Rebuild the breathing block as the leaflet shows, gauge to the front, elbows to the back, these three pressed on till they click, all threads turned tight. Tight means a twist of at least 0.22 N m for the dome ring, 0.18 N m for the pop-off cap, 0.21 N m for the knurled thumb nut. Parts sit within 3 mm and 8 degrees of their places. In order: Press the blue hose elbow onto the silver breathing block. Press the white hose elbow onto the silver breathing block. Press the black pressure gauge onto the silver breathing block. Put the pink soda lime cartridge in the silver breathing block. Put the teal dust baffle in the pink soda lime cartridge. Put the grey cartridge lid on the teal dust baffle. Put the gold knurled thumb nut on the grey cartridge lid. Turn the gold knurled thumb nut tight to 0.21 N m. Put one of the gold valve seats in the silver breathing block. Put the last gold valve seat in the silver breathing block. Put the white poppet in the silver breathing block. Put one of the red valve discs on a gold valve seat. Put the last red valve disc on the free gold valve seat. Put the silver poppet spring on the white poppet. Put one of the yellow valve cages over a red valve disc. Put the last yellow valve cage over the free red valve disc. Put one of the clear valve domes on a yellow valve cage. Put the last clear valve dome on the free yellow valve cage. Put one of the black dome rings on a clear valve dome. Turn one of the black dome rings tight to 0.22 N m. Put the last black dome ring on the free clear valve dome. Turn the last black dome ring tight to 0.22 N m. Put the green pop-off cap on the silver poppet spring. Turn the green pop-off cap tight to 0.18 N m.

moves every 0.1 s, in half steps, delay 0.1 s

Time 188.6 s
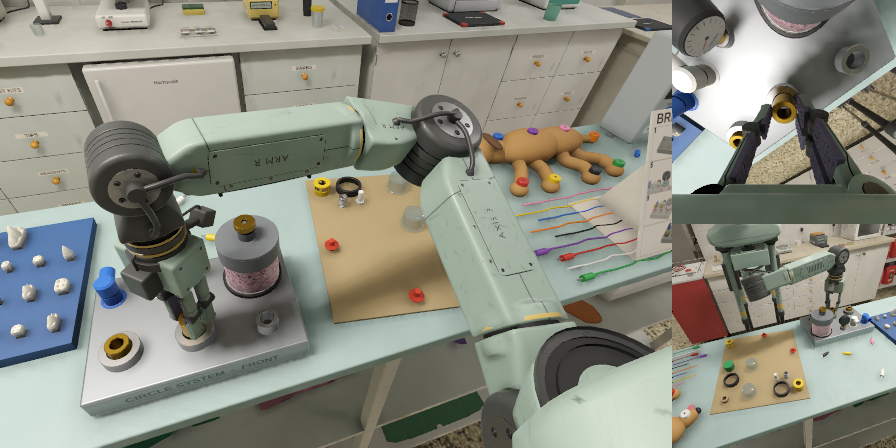C544 R450617321500600500592500460031e532567357

R500508500
R500512500
R500512500
R500508500
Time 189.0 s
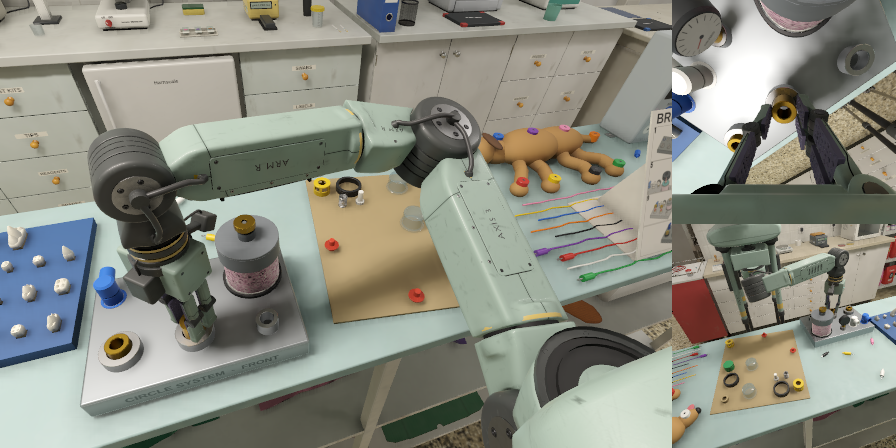C544 R450619321500600500592500460031e532568357

R500508500
R500510500
R500510500
R500506500
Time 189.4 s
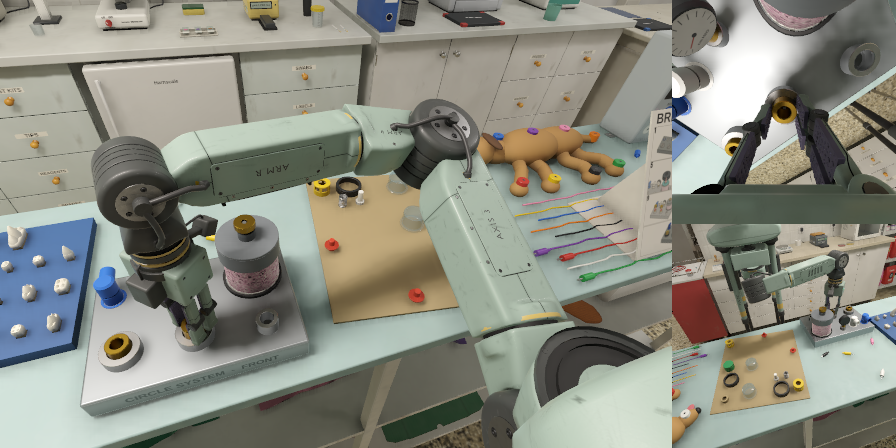C544 R450621321500600500592500460031e532569358

hold
hold
R500502500500500500510
hold
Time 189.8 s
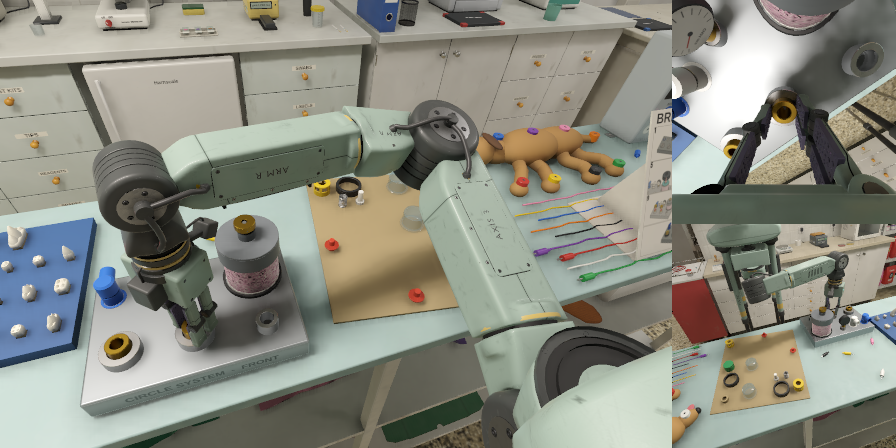C544 R450622321500600500592500460031e532569358

hold
hold
hold
hold
R500484500
